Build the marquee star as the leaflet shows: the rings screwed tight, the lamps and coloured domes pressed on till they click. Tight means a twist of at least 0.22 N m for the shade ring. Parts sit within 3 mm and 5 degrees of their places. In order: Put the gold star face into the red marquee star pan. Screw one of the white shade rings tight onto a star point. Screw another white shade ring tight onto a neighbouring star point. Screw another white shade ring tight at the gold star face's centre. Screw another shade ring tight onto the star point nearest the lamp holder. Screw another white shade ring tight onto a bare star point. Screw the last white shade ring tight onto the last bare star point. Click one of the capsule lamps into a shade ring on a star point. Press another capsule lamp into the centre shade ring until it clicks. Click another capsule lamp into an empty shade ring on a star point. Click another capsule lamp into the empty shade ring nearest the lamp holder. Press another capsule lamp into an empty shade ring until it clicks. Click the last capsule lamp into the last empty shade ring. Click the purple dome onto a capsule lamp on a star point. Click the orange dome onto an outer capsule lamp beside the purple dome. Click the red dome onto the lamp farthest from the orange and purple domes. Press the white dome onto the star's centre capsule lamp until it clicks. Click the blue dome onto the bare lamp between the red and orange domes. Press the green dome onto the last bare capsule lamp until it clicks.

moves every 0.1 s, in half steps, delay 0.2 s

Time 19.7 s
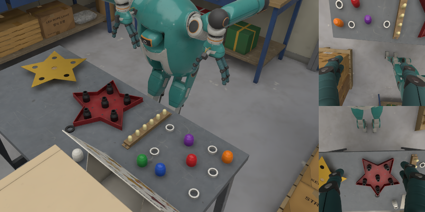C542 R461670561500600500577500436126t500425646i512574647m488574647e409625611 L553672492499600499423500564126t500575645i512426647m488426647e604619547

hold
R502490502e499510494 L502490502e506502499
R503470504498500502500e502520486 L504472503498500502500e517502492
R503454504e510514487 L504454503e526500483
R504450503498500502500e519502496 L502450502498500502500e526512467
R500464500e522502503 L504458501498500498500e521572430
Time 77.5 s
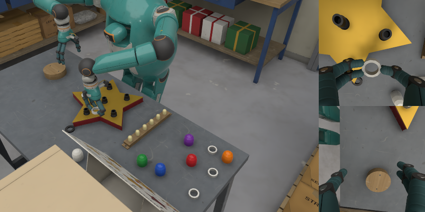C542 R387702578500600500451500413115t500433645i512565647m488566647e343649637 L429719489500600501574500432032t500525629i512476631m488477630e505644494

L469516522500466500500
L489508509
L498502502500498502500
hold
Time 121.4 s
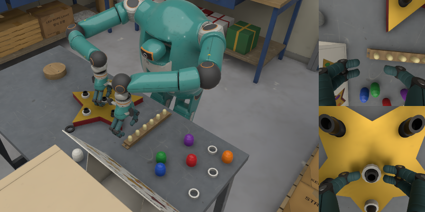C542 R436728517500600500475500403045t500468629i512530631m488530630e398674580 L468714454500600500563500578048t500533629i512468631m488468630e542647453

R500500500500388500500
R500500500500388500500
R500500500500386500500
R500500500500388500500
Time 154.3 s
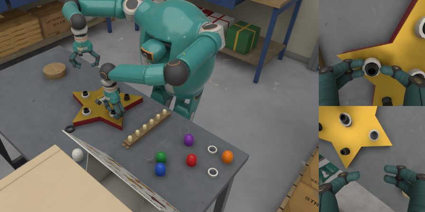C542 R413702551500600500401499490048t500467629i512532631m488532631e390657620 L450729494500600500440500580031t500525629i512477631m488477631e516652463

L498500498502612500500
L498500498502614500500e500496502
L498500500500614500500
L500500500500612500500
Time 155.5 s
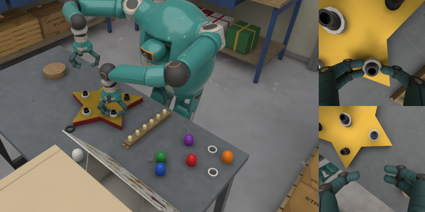C542 R413702550500600500401500490048t500467629i512532631m488532631e390657620 L450729494500600501597500476033t500527629i512476631m488477631e517653463

Lt500506500i500494500m500494500
Lt500503500
L500500500500496500500
L500498500500462500500e498492502
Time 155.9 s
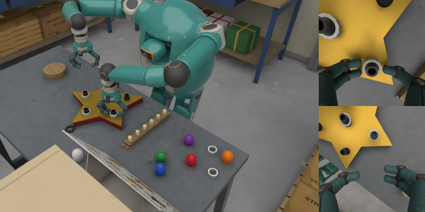C542 R413702551500600500401500490048t500467629i512532631m488532631e390657620 L450729494500600500596500471043t500532630i512471631m488471631e517653463

L500498500500418500500
L498500500498394500500
L500502500498388500500
L500500500500388500500
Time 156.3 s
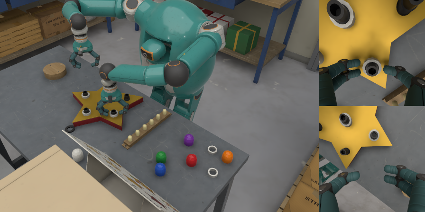C542 R413702551500600500401499490048t500467629i512532631m488532631e390657620 L450729494500600500599500510045t500532630i512469631m488470631e516652464

L500498498500388500500
L500500498498388500500
L500500500498388500500
L500500502500388500500e498492500
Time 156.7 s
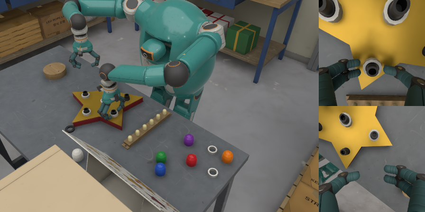C542 R413702550500600500401500490048t500467629i512532631m488532631e390657620 L450729493500600500560500580045t500532630i512469631m488470631e516653464

L500500500500388500500
L500500500498386500500
L502500500498386500500
L502500500498388500500
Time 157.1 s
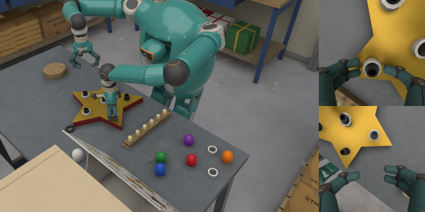C542 R413702550500600500401500490048t500467629i512532631m488532631e390657620 L450729493500600500481500598045t500532630i512469631m488470631e516652464

L500500500500388500500
L500500500500388500500
L500500500500386500500
L500500500498388500500
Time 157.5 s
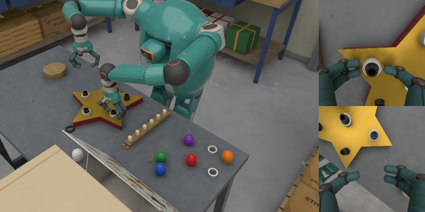C542 R413702550500600500401499490048t500467629i512532631m488532631e390657620 L450729494500600500414500551045t500532630i512469631m488470631e516652464

L500500500498388500500i500501500m500503500
L500500502498388500500t500497500i500504500m500505500e498492502
L500500500500388500500m500505500
L500500500500386500500t500494500i500506499m500505499
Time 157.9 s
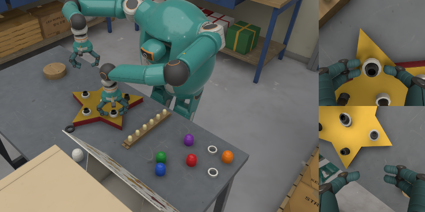C542 R413702551500600500401500490048t500467629i512532631m488532631e390657620 L450729494500600500404500471045t500532630i512469631m488471631e516652463

L500500500500386500500t500495500i500506500m500505500
L500500500500388500500t500496500i500506500m500505500
L500500500500394500500t500502500i500505500m500501500
L500500500500462500500t500500499i500501499m500502499
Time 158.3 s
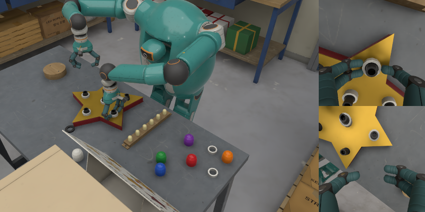C542 R413702550500600500401500490048t500467629i512532631m488532631e390657620 L450729494500600500458500409034t500527630i512475631m488476631e516651464

L500500500500550500500t500496498i500503498m500504498e497496504
L500502498500600500500t500491496i500506497m500507497
L500500498500612500500t500490496i500507497m500508497
L500500500500614500500t500490496i500509496m500509496
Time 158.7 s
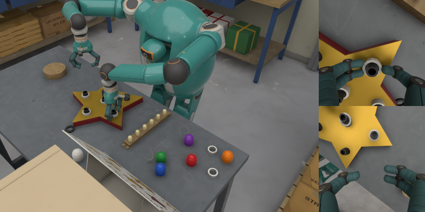C542 R413702551499600500401499490048t500467629i512532631m488532631e390657620 L450729494500600500462500407034t500527629i512477631m488477631e516650464

L500500500500614500500i500509497m500509497
L500500500502612500500
L500500500502612500500
L500500500500612500500
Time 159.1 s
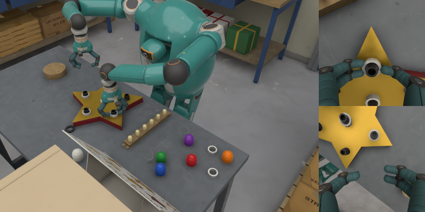C542 R413702550500600500401500490048t500467629i512532631m488532631e390657620 L450729494500600500406500466032t500526629i512477631m488477631e516651464

L500500500500614500500
L500500500500614500500e498496500
L500500498502612500500
L500500498502612500500
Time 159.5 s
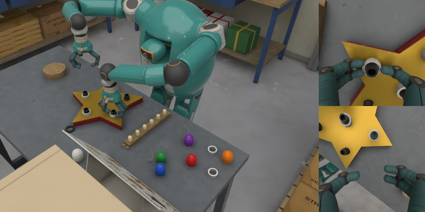C542 R413702550500600500401500490048t500467629i512532631m488532631e390657620 L450729494500600500412500547032t500526629i512477631m488477631e516652464

L500500500500612500500
L500500500500614500500
L500500500500614500500
L500500500500612500500
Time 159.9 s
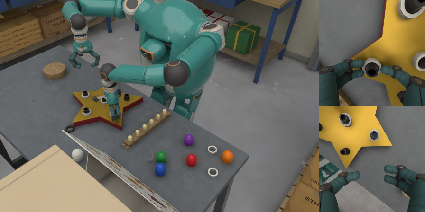C542 R413702551500600500401499490048t500467629i512532631m488532631e390657620 L450729494500600500475500597032t500526629i512477631m488477631e516652463

L500500500502612500500
L500500500502614500500e498496502
L500500500500614500500
L500500500500612500500
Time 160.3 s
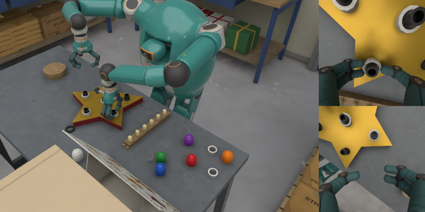C542 R413702550500600500401499490048t500467629i512532631m488532631e390657620 L450730494500600501555500583032t500526629i512477631m488477631e517653463

L500500500500612500500t500492497i500507497m500508497
L500500500502614500500t500497499i500503499m500503499
L500500500502610500500t500501500i500499500m500499500
L500500500500576500500t500502500i500498500m500498500
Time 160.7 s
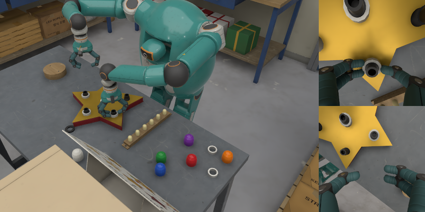C542 R413702550500600500401500490048t500467629i512532631m488532631e390657620 L450730494500600500599500515032t500526629i512477631m488477631e516653464

Lt500503500i500497500m500497500
L500500500500506500500t500504501i500496500m500496500
Lt500505500i500494500m500494500
Lt500502500
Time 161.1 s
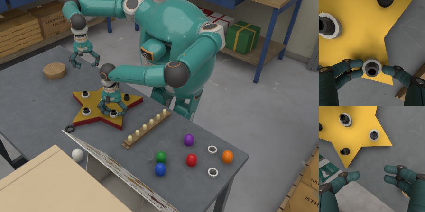C542 R413702551500600500401500490048t500467629i512532631m488532631e390657620 L450730494500600500596500471037t500529629i512475631m488475631e517653463

L500502500500496500500
L500502500500462500500
L500500500500420500500i500500499
L500498500498396500500
